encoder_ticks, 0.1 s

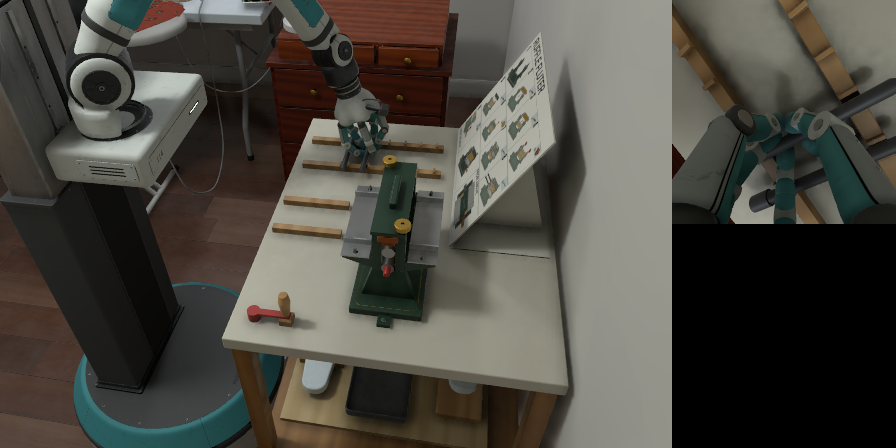R joints -30 32 117 -34 17 -118, 542 237 27, 33 1 -94, -94 0 -33, 24, tips 0 -10 145, 10 -2 147, 13 21 147, -13 21 147, -10 -2 146. Torso joints 668. Base. Camera 718 -916 835, -17 72 -67, 98 19 -5
1703,2413,3379,1663,2236,704,24,0,-10,145,10,-2,147,13,21,147,-13,21,147,-10,-2,146,668,0,0,2048

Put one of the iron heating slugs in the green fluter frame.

1717,2388,3381,1707,2250,645,9,0,-9,144,7,2,145,11,15,144,-11,15,145,-7,1,144,668,0,0,2048
